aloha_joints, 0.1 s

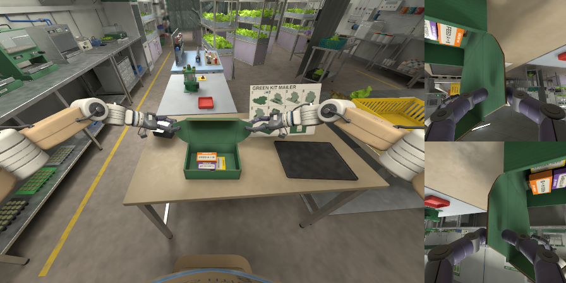R joints 77 34 -76 55 -41 27 -36, 615 -166 201, 41 77 -50, -88 47 0, 16, tips 0 -17 146, 0 16 146. L joints 76 33 -74 54 -43 26 -38, 616 163 199, 40 -77 -50, 89 47 0, 19, tips 0 18 145, 0 -17 146. Torso joints 525. Base. Head 0 44. Camera 104 0 598, 72 0 -70, 0 -100 0
[1.327, 0.567, -1.295, 0.944, -0.756, 0.455, -0.658, 0.15, 0.000, 0.018, 0.145, 0.000, -0.017, 0.146, 1.335, 0.585, -1.330, 0.967, -0.716, 0.468, -0.626, 0.13, 0.000, -0.017, 0.146, 0.000, 0.016, 0.146, 0.525, 0.000, 0.000, 0.000, 0.001, 0.769]

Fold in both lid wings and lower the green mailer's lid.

[1.327, 0.567, -1.295, 0.943, -0.757, 0.455, -0.658, 0.10, 0.000, 0.015, 0.145, 0.000, -0.013, 0.146, 1.335, 0.585, -1.331, 0.967, -0.716, 0.468, -0.626, 0.06, 0.000, -0.012, 0.146, 0.000, 0.012, 0.146, 0.525, 0.000, 0.000, 0.000, -0.002, 0.768]
